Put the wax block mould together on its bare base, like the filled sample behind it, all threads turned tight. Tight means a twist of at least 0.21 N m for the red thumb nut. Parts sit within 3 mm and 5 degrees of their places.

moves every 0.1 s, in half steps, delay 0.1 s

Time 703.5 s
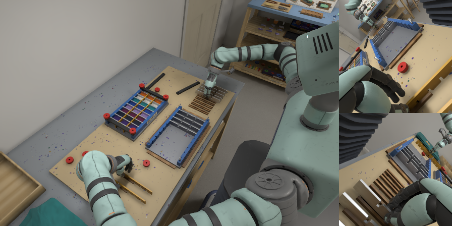C547 R559683457500600500447500415000t513534605i520547605m506546605e640626471 L468683344500600501446501416011t512473605i520449605m506449605e494622268

R479428458
R463440435
R454464419
R448486412
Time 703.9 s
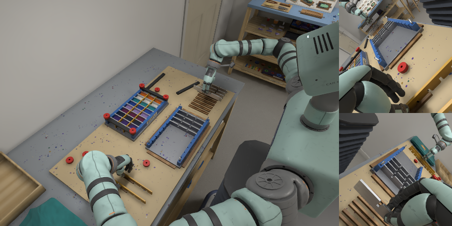C547 R551671444501600501447501415000t513534605i520547605m506546605e633624471 L468683344500600501446501416011t512473605i520449605m506449605e494622268

R446494410
R448496410500498502500e422518494
R448498408e420514490
R448498408
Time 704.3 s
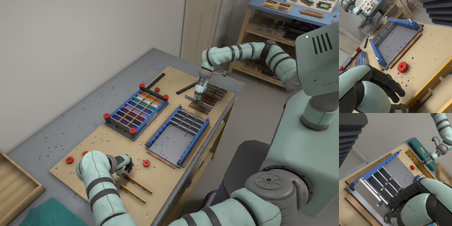C547 R539671424500600501447501415000t513534605i520547605m506546605e617627471 L468683344500600501446501416011t512473605i520449605m506449605e494622268

R446496408
R446498410
R446500410
R450504414
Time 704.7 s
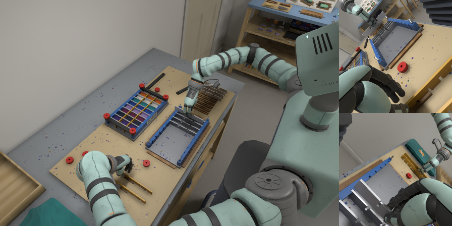C547 R526671404501600501447501415000t513534605i520547605m506546605e597630465 L468683344500600501446501416011t512473605i520449605m506449605e494622268

R465522435
R481538463
R493528485
R502510498
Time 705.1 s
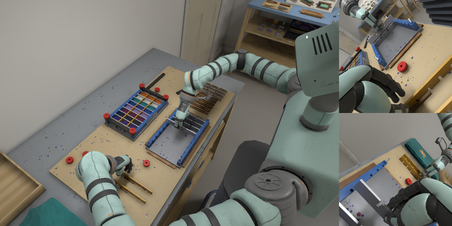C547 R520677394500600501447501415000t513534605i520547605m506546605e588634459 L468683344500600501446501416011t512473605i520449605m506449605e494622268

hold
hold
R502498500498498504500
R502500502495496508500
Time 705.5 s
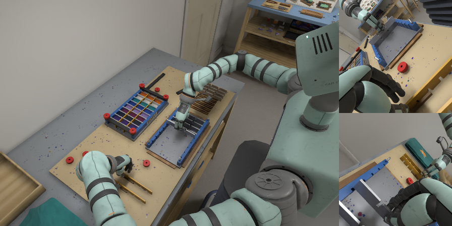C547 R520677394499600500448499415000t513534605i520547605m506546605e589635459 L468683344500600501446501416011t512473605i520449605m506449605e494622268

R502504504
R504506502
R506504498
R506502496
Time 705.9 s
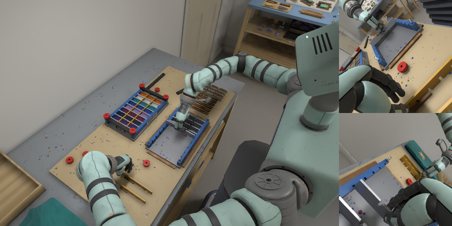C547 R520679395497600498449497414000t513534605i520547605m506546605e590637460 L468683344500600501446501416011t512473605i520449605m506449605e494622268

R504504498498500498500
R502504500496498496500
R502502500
hold
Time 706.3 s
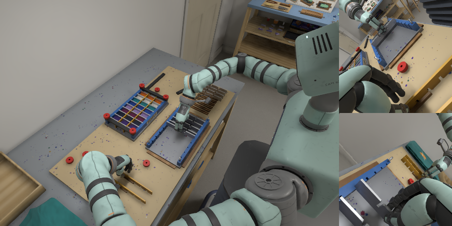C547 R520680394499600497450497414000t513534605i520547605m506546605e590638459 L468683344500600501446501416011t512473605i520449605m506449605e494622268

hold
hold
R502510500500500504500
R502520500500500506500
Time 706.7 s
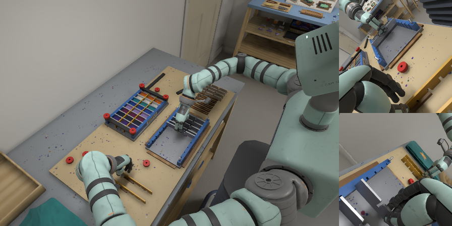C547 R520682394498600497450496414000t513534605i520547605m506546605e590639459 L468683344500600501446501416011t512473605i520449605m506449605e494622268

R502518502
R502514500
hold
hold
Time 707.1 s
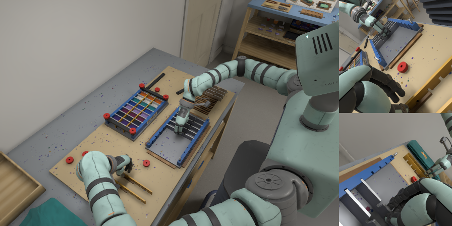C547 R520685394496600497450495414000t513534605i520546605m506546605e591641459 L468683344500600501446501416011t512473605i520449605m506449605e494622268

hold
R502498500t500508497i500497499m499496498
Rt500503499i500499499m500499499
Rt500499500i500501500m500501500
Rt500499500i500501500m500501500
Rt500498500i500502500m500502500
Rt500498500i500503500m500503500
Rt500497500i500504500m500503500
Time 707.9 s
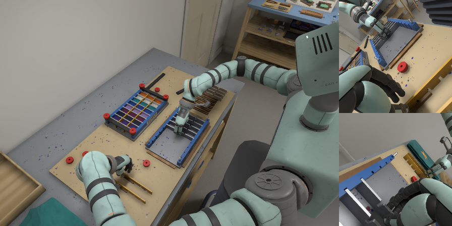C547 R520685394496600497450495414006t512531605i520550605m506549605e591641459 L468683344500600501446501416011t512473605i520449605m506449605e494622268

Rt500496500i500501500
hold
hold
hold
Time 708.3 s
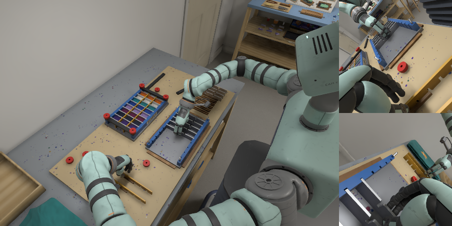C547 R520685394496600497450495414010t512527605i520550605m505551605e591641459 L468683344500600501446501416011t512473605i520449605m506449605e494622268

hold
R506470504i500501501
R511446513
R525448538
R542464563
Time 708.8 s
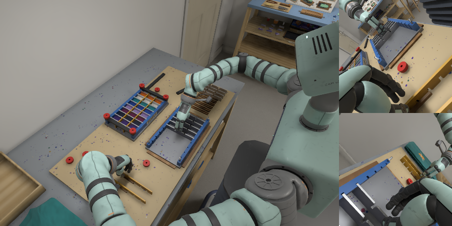C547 R522677399496600497450495414011t512527605i520551606m505551605e594636462 L468683344500600501446501416011t512473605i520449605m506449605e494622268

R551482576502502498500
R554498582
R552506584
R552506584500500498500
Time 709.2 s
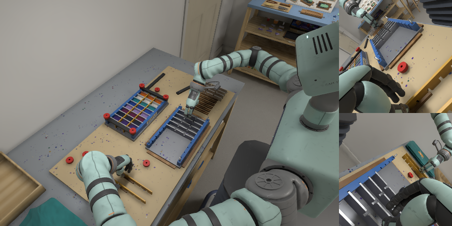C547 R535676418497600498449496414011t512527605i520551606m505551605e611633469 L468683344500600501446501416011t512473605i520449605m506449605e494622268

R552506584
R552506582502502496500
R554506582
R552506582
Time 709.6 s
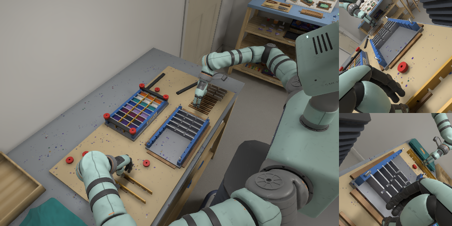C547 R545677435498600498448497415011t512527605i520551606m505551605e627630471 L468683344500600501446501416011t512473605i520449605m506449605e494622268

R552506582502500498500
R552504582
R550504580502502498500
R549508578
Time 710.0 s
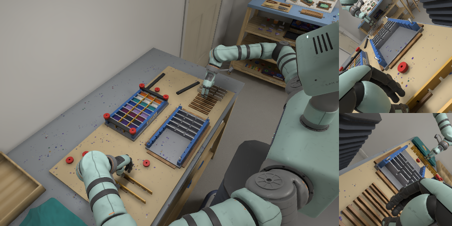C547 R557679453499600499447499415011t512527605i520551606m505551605e639626471 L468683344500600501446501416011t512473605i520449605m506449605e494622268

R538514559e520490497
R526520536502500498500
R513514517
hold
